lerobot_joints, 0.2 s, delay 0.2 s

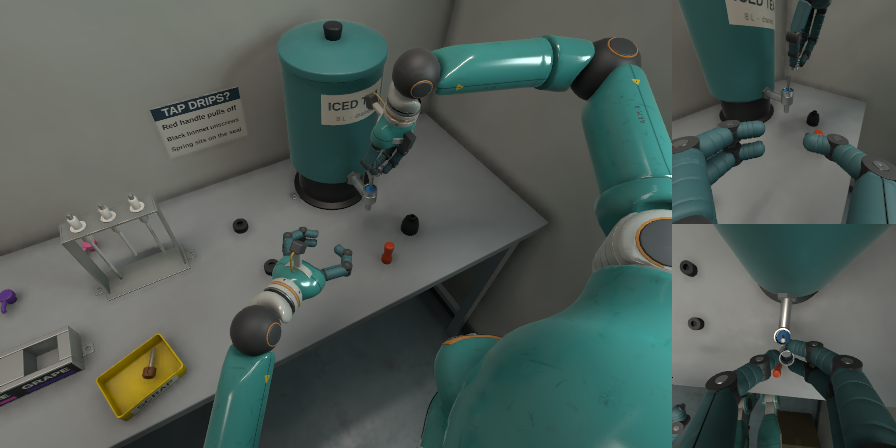R joints 98 83 -71 112 -89 84 -27, 495 -289 219, 21 -4 -98, -18 -98 0, 7, tips 0 -12 146, 12 12 146, -12 11 146. L joints 47 27 -34 111 -114 43 -112, 466 -105 170, 26 -93 -26, -96 -27 0, 36, tips 0 27 130, 12 -26 130, -12 -26 131. Torso joints 449. Base. Camera 174 204 756, 41 -47 -78, -74 -67 1
{"right_j1.pos": 98.4, "right_j2.pos": 82.9, "right_j3.pos": -71.4, "right_j4.pos": 112.1, "right_j5.pos": -89.2, "right_j6.pos": 83.7, "right_j7.pos": -27.0, "right_grip.pos": 5, "right_thumb_x.pos": 0.0, "right_thumb_y.pos": -11.8, "right_thumb_z.pos": 145.5, "right_index_x.pos": 11.5, "right_index_y.pos": 12.2, "right_index_z.pos": 145.9, "right_middle_x.pos": -11.5, "right_middle_y.pos": 11.4, "right_middle_z.pos": 146.5, "left_j1.pos": 47.3, "left_j2.pos": 27.3, "left_j3.pos": -33.8, "left_j4.pos": 110.7, "left_j5.pos": -113.6, "left_j6.pos": 42.9, "left_j7.pos": -111.8, "left_grip.pos": 29, "left_thumb_x.pos": 0.0, "left_thumb_y.pos": 27.3, "left_thumb_z.pos": 129.6, "left_index_x.pos": 11.5, "left_index_y.pos": -25.9, "left_index_z.pos": 130.4, "left_middle_x.pos": -11.5, "left_middle_y.pos": -26.4, "left_middle_z.pos": 130.6, "t1.pos": 449.3, "forward.pos": 0.0, "left.pos": 0.0, "turn_left.pos": 0.0}

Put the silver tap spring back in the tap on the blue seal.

{"right_j1.pos": 98.3, "right_j2.pos": 82.5, "right_j3.pos": -71.3, "right_j4.pos": 111.8, "right_j5.pos": -89.0, "right_j6.pos": 83.5, "right_j7.pos": -28.2, "right_grip.pos": 0, "right_thumb_x.pos": 0.0, "right_thumb_y.pos": -4.0, "right_thumb_z.pos": 142.5, "right_index_x.pos": 11.5, "right_index_y.pos": 7.4, "right_index_z.pos": 144.0, "right_middle_x.pos": -11.5, "right_middle_y.pos": 3.5, "right_middle_z.pos": 143.5, "left_j1.pos": 45.2, "left_j2.pos": 31.4, "left_j3.pos": -32.0, "left_j4.pos": 113.8, "left_j5.pos": -109.9, "left_j6.pos": 43.6, "left_j7.pos": -113.1, "left_grip.pos": 29, "left_thumb_x.pos": 0.0, "left_thumb_y.pos": 27.2, "left_thumb_z.pos": 130.0, "left_index_x.pos": 11.5, "left_index_y.pos": -26.0, "left_index_z.pos": 130.3, "left_middle_x.pos": -11.5, "left_middle_y.pos": -26.0, "left_middle_z.pos": 130.5, "t1.pos": 449.7, "forward.pos": 0.0, "left.pos": 0.0, "turn_left.pos": 0.0}
